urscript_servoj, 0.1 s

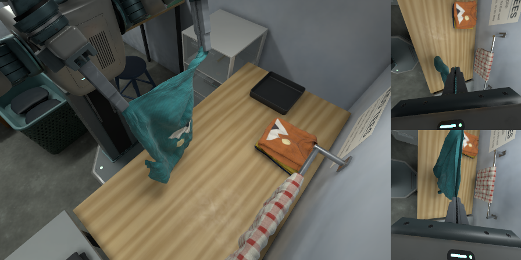R joints 115 38 -69 121 -75 97 1, 496 -112 1269, 37 19 -91, 93 -8 36, 2. L joints 122 47 -78 123 108 -91 -7, 496 167 1270, 38 -19 -90, 92 8 37, 4. Torso joints 705. Base. Camera 822 -233 1608, -38 43 -82, 75 67 0
servoj([2.0072, 0.6578, -1.2030, 2.1162, -1.3138, 1.6925, 0.0135]) # right
rq_move(252) # right
servoj([2.1305, 0.8170, -1.3576, 2.1431, 1.8818, -1.5963, -0.1213]) # left
rq_move(247) # left
set_torso([0.705])
set_base([0.000, 0.000, 0.0000])

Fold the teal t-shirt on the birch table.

rq_move(255) # right
rq_move(243) # left
set_base([0.000, 0.000, -0.0002])
